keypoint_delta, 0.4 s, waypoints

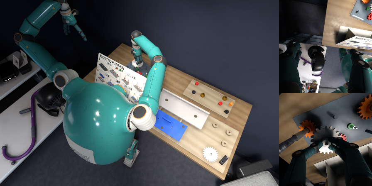R -45 925 886, -2 100 0, 50 1 -87, 13, tips 0 -15 144, 12 15 146, -12 15 146. L -430 660 869, 0 100 -1, 88 -1 -48, 126, tips 0 75 145, 12 -74 147, -12 -74 147. Base. Camera 1876, -2 84 54, 100 3 0

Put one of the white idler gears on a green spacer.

R499513500507499490494499512t500513495i500487495m500488495 L500500500 B500500500
